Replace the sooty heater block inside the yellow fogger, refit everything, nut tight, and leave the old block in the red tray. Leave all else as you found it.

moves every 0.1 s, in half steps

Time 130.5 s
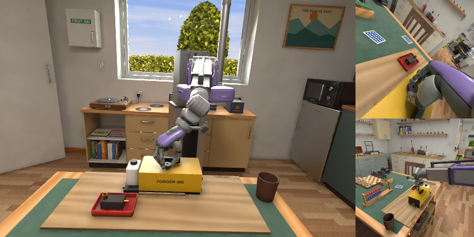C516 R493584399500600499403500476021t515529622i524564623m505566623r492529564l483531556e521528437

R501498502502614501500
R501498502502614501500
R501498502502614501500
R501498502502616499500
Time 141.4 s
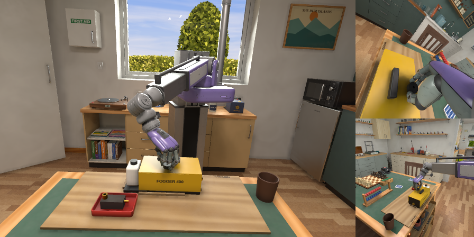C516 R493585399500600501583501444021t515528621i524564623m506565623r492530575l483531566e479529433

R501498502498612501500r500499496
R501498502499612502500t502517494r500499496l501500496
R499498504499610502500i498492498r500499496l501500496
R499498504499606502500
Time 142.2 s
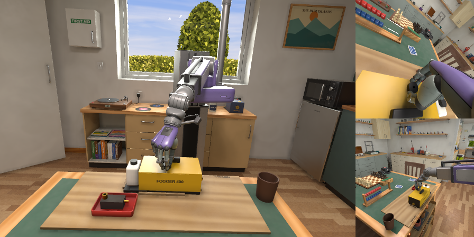C516 R493585399501600500450501413021t515529621i524565623m506566623r492528566l483531557e509528449

R501498502501606504500
R501498502501610504500r500500497
R501498502501614504500
R501498502502614501500
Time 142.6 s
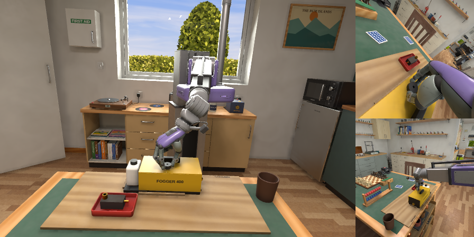C516 R493585399500600499404500473021t516529621i524565623m506566623r492528564l483531556e522529435

R501498502502612501500
R501498502502612501500
R501498502502614501500
R502496501502614499500t500516495
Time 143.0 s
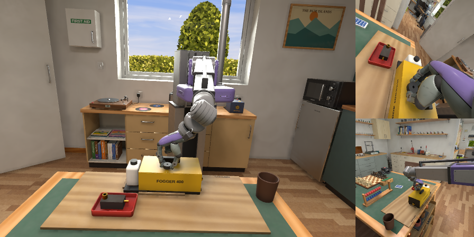C516 R493585399500600499414500551021t517528621i524565623m506565623r492528564l483531556e522529414

R502496501504602499500t500508498i499496499m500495498r500500499
R500496500504580499500t499500500i500501500m500501500r500500501
R501498502502550499500t500499500r499500500
R501498502502518499500i500501500r500500499
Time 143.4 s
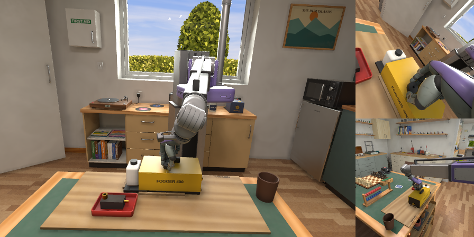C516 R493585399499600500456500590024t516527622i524566623m506567623r492528565l483531556e513530401

R501498502502484499500t501499500m500500499r500500499
R501500502500458500500t500499500i500501500m500501500
R501498502500430500500t500495500i500505500m500506500r500500501l500500501
R501498502500406500500t499492500i500509500m500510500r500500504l500500506
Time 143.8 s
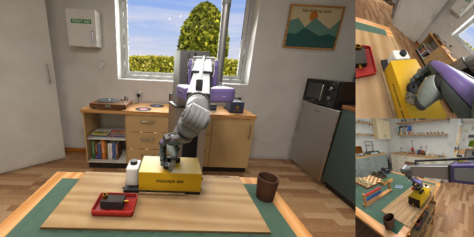C516 R493585399500600500435500576028t516525622i524568623m506569623r492528565l483531556e517530405

R501498502500392500500m500508500r499502509l500499507
R501498502500388500500t499496500r499501506l499501507
R501496502500386500500r500501505l499500504
R501496502498386501500r500501503l500500503
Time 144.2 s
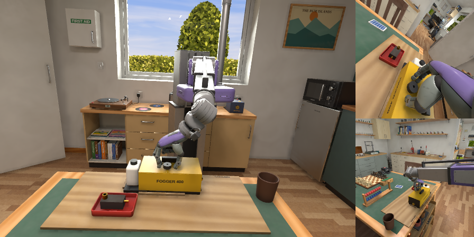C516 R493585399500600501400500508042t515519622i524576623m506576623r492529573l482531564e523529425

R499498502498386501500r500501503l500501502
R501498502498386501500r499502504l500502506
R499498502498390499500
R499496502498392499500r500501502
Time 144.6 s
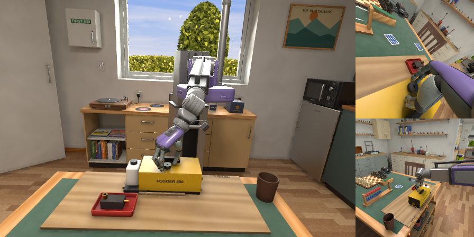C516 R493585399500600502425501434043t515519622i524576623m506576623r491531578l482532569e516529444

R498496501498396499500
R498496501498402499500l500500501
R498498501498404499500
R498498501498400499500
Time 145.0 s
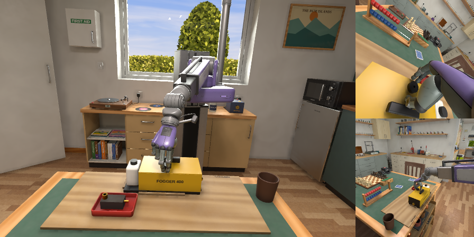C516 R493585400499600502477501403043t515519622i524576623m506576623r491532578l482533570e502528450

R498498499498396499500
R498498499499390498500
R498496499499388498500
R499496498501386496500
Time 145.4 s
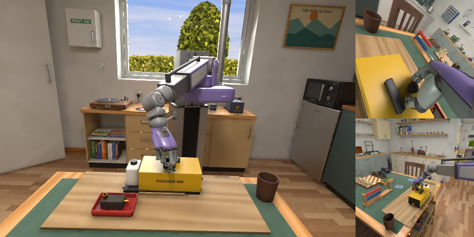C516 R493585400498600501558502419042t515519622i524576623m506576623r491532578l482532570e485529442

R500498500501386496500t500501500i500499500m500498500
R498498501501386498500t500504500i500495500m500495500
R498498501501388498500m500494500
R500498500502386499500t500504500i500495500m500494500
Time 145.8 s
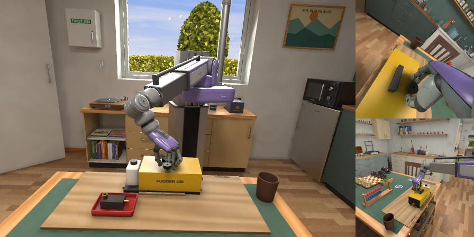C516 R493585400499600499597501476038t515521622i524574623m506573623r491532578l482532570e476529423

R500498500502388499500t500503500i500495500m500494500
R500496500504404499500t499503500i500495500m500494500
R500496500504428499500t499503500i500495500m500494500
R500498500502458499500t500504500i500495500m500494500
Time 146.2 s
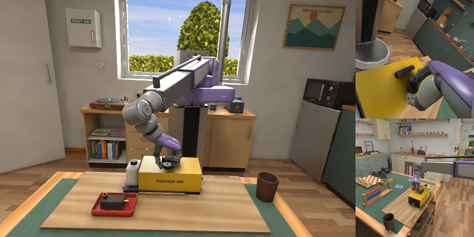C516 R493585399500600500589501546028t515525622i524567623m506567623r491532578l482532570e480530406

Rt500504500i500495500m500500499
Rt500499500i500495499
Rt500506498i499497499m500494498r500499499
Rt501512496i499495498m500490497r500499496l501499496
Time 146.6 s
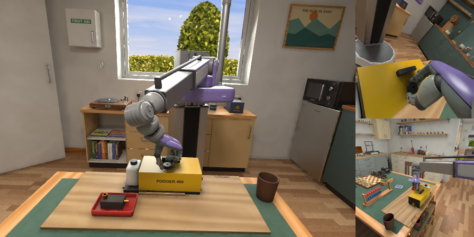C516 R493585399500600500583500557024t515526622i524564623m506566623r491531578l482532570e481530404

Ri499495499m500491498l502499496
R500498500500510500500t501513496i499493498m499491497r500499496
R498498501500534500500i499493499r500499496l502500496
R499498502500562500500r500499496l501499496
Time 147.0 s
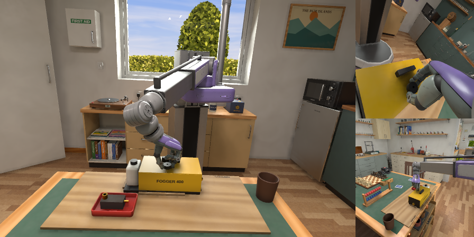C516 R493585399500600500588500548022t515527621i524564623m506565623r492530574l483531565e479530406

R501498502500590500500t501514496m500490496r500499496
R499498502498606501500t501516495i498492498m500489496r500499496l500499496
R499498502498614501500t502518494i498491497m500488495r500499496
R499498502498616501500r500499496l501500497
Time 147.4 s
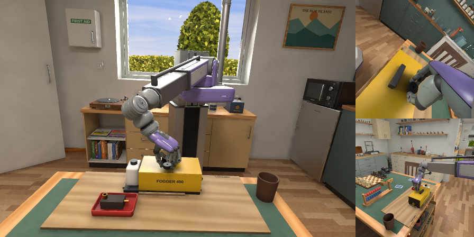C516 R493585399500600501598500481021t515528621i524563623m506564623r492529570l483530560e476530423

R499498502498616501500i499491498r500499496l501500498
R499496502498616501500r500500496l500501498
R499498502498614501500
R499498504499614502500
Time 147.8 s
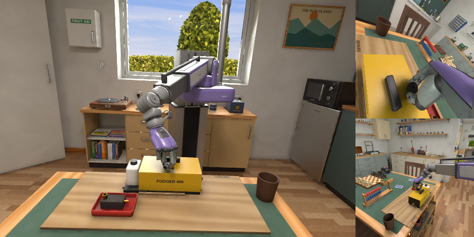C516 R493585399500600501554501416021t515528621i524563623m507564623r492528566l483531557e485529442

R499498504499612502500r500500497
R501498504499606502500
R501496504499602502500
R501498504499598502500
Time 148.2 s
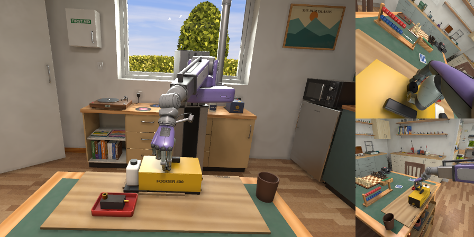C516 R493585399500600501490501401021t515528621i524564623m507565623r492528565l483531557e502528450

R501498504499598502500
R501498504499600502500
R501498502501606502500
R501496502501612502500
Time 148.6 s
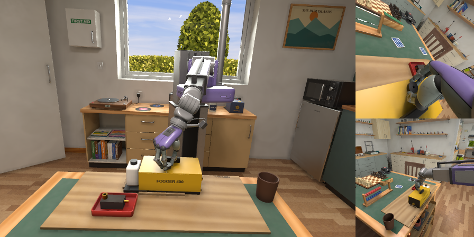C516 R493585399501600500421501438021t516528621i524564623m507565623r492528565l483531557e516529443

R501496502501614502500
R501498502501616502500
R501496502501614502500
R502496501502614501500
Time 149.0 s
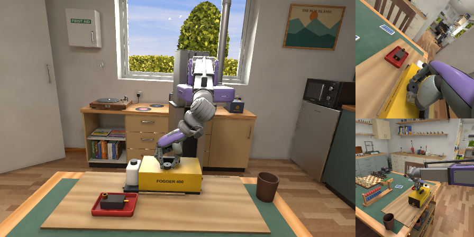C516 R493585399500600499400500504021t516528621i524564623m507565623r492528565l483531557e523529424

R502498501502614499500
R502496501502614499500t501515496i498491498
R502496501502600499500t500507498i499496499m500495498r500500499
R500496500502580499500t499500500i500501500m500501500r500500501
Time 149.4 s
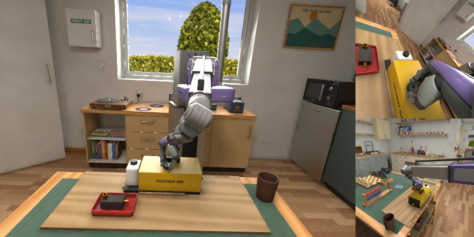C516 R493585399499600499439500579022t516528622i524564623m507565623r492528565l483531557e516530404

R501496502502548499500t500499500r499500500
R501498502502516499500r500500499
R501500502502484499500t501499500i500501500m500500499r500500499
R501500502500456500500t501498500i500502500m500501500
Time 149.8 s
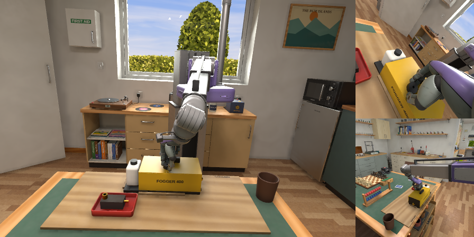C516 R493585399499600501453499588025t515526622i525566623m507567623r492528565l483531557e513530401

R501498502500428500500t500494500i500507500m500506500r500500502l500500502
R501498502500404500500t500491500i500510500m500510500r500500505l499501504
R501498502500390500500t499493500i499508500m500508500r499502509l500500506
R501496502500386500500t500497501l500501509
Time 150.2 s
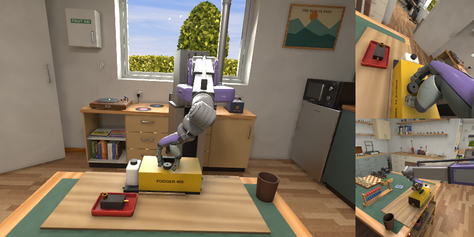C516 R493585399500600501410500544041t515519622i524575623m507575623r492529570l482532561e522530414

R501496502500386500500t499500500r499502507l500501508
R501498502498386501500t500501500m499500500r500501503l500500506
R501498502498386499500r500501503l500500504
R501498502498386499500l500500503
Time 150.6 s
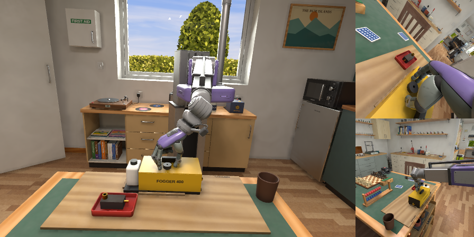C516 R493585399500600501403500475042t515519622i524576623m506576623r491531577l482532568e521529436

R499496502498390501500
R499496502498394501500
R499498502498398499500
R498498501498402499500
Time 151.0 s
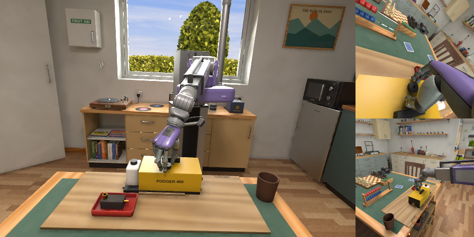C516 R493585400499600502455501411042t515519622i524576623m506576623r491531578l482532570e509528449

R498498501498404499500
R498496501498400499500
R498498499499396496500
R498498499499390496500
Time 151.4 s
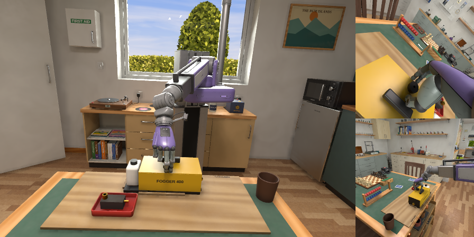C516 R493585400499600501524502403042t515520622i524576623m506576623r491531578l482532570e493529448

R498496499499388498500
R498496501499386498500
R500498500501386498500t500501500i500497500m500497500
R500498500501386498500t500504500i500493500m500494500
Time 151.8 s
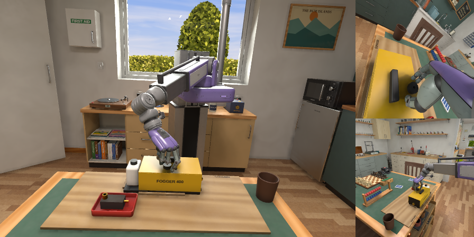C516 R493585400498600500581501441042t515519622i524576623m506576623r491531578l482532570e479529433

R500498500501386498500
R498498501503386497500t500504500i500493500m500494500
R498498501504390499500t500504500i500493500m500494500
R499496498502406499500i500493499m500494499
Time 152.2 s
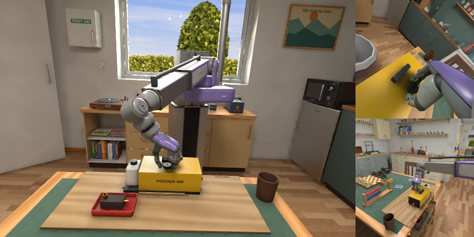C516 R493585400499600499596501527029t516524622i524567623m506568623r491531578l482532570e477530412

R502496499502430499500t499504500i500493499m500494500
R500498500502460499500t499504500i500499500m501500500
Rt499500500m500499500
Rt500507498i499496499m500496498r500500498
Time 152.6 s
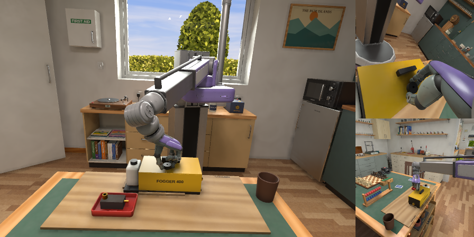C516 R493585399500600500583500556024t516526622i524565623m506566624r491531578l482532570e481530404

R501498502t501514496i499491498m499491497r500499496l501500497
R501498502501504502500t502519493i498488497m500489495l502499496
R501498502500524500500t501518494m500490496r500499496
R500498500500550500500t501519494m500489496r500499496l502499496
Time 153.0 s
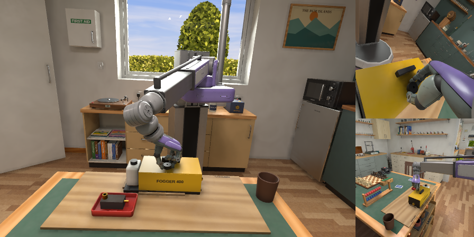C516 R493585399500600500588500547021t515528622i524563623m506564623r492530575l483531566e480530405

R498498501500580500500r500499496l501499496
R499498502500600500500r500499496l501499496
R501498502498610501500r500499496l501499496
R501498502498614501500r500499496
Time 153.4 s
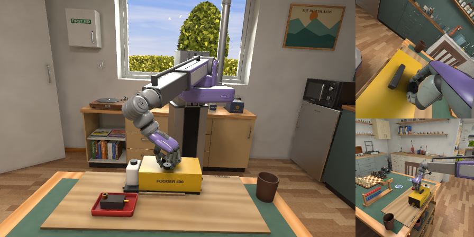C516 R493585399499600501598501478021t515528622i524563623m507564623r492529571l484530561e476530421

R501498502498614501500
R499498502498612501500t503519494r500499496l500501499
R499498502498614501500
R499498502499612502500r500500496l500501499
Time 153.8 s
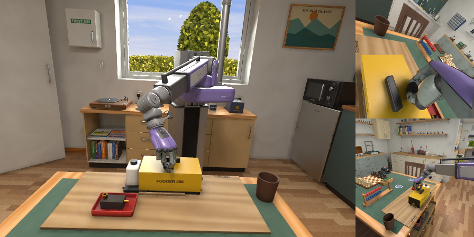C516 R493585399501600501552501414021t515528622i524564623m506565623r492528568l484530558e483529441

R499498504499612502500
R501498504499610502500i498489497r500500497l500501499
R501498504497602503500
R501498504499598502500
